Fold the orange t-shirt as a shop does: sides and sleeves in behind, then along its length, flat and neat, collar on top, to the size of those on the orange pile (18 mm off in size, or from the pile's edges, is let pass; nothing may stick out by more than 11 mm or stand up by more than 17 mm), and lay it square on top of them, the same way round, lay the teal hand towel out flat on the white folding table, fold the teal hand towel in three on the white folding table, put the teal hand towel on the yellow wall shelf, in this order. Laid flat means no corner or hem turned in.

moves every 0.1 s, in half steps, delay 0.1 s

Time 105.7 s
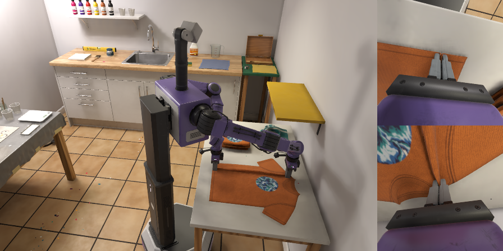C532 R653775543501600500515500599006e597677497 L545775559501600500515500599007e541673628

R499506498
hold
hold
L500506500
R499508498
L500504500
hold
hold
R499506498
L500506500
hold
hold
R499508498 L500504500
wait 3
L500506500
R499506498
hold
L500504500
R499508498
hold
hold
L500506500
R499506498
hold
L500504500
R499508498
hold
L500506500
hold
hold
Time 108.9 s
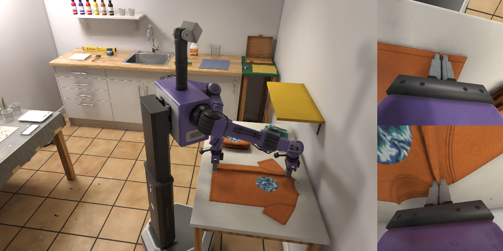C532 R653775543501600500515500599006e597677497 L545775559501600500515500599007e541673628

L500504500
hold
hold
R499506498 L500506500
hold
hold
R499508498 L500504500
hold
hold
hold
R499506498 L500506500
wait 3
R501502497 L500500500
R501496496499500503500 L500494500501500502500
R499484492 L500484500501502502500
R500470487 L500470500
R499456484500504500500 L500456500500504500500
